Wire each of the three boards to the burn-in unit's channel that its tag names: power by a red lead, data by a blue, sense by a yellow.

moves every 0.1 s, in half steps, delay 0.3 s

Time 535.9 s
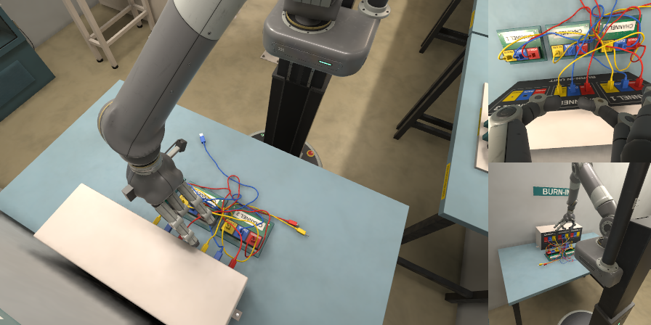C561 R455653311495599490576497435026t500474657i530624657m500523660r470625657e519519360

R595528552508526493500
R591526550507528496500
R586526546506532499500
R571522536504534502500
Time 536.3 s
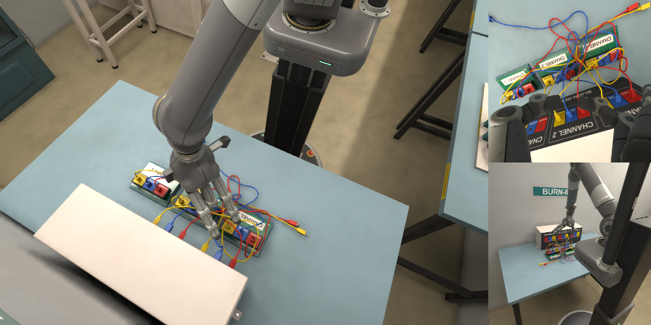C561 R478660323498600494555497416026t500474657i530624657m500523660r470625657e530514362

R553518529502532503500
R532514518502522503500
R516510511501512502500
R508506505
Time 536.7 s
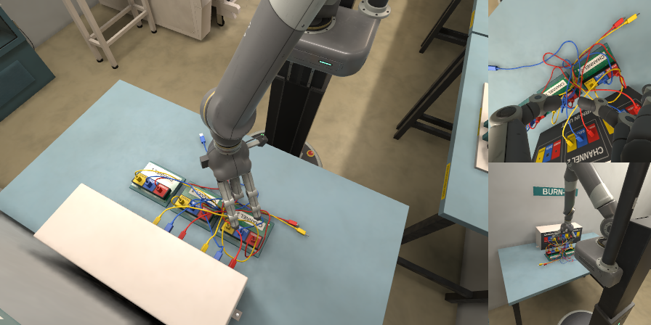C561 R491664330495600497535499406026t500474657i530624657m500523660r470625657e541512362

R503502501500500500500
hold
hold
hold
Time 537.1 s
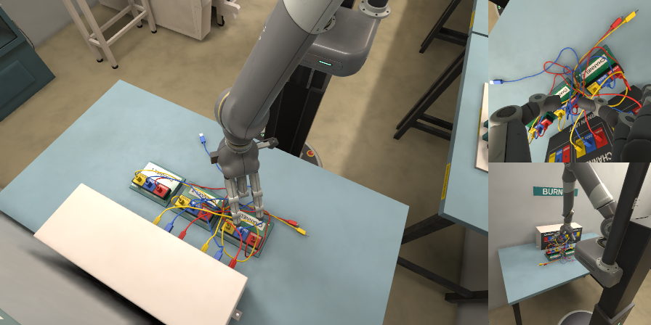C561 R494665332493600497529499404026t500474657i530624657m500523660r470625657e543513361

R496494512497508499500
R489490525493516497500
R486494534488528496500e453476531
R484502540485538495500e442476535
R482508548488542496500e439480535
